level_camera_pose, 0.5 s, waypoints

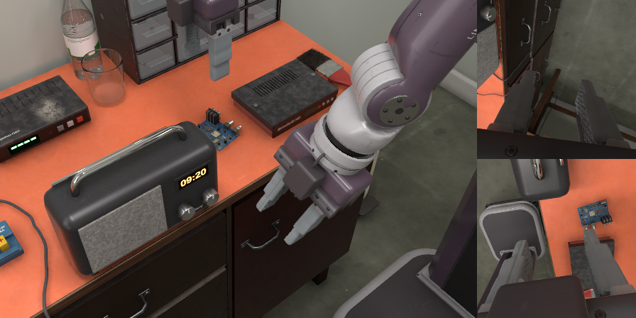R -45 472 633, 0 100 0, -65 0 76, 56. L 57 540 405, -40 92 -1, 62 26 -73, 43. Camera 741, 0 73 68, 100 0 0
R489618408500600500435500576056 L514635351460592499562526427043

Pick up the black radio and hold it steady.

R477616398498600500434499575056 L503638363422558522536571440043
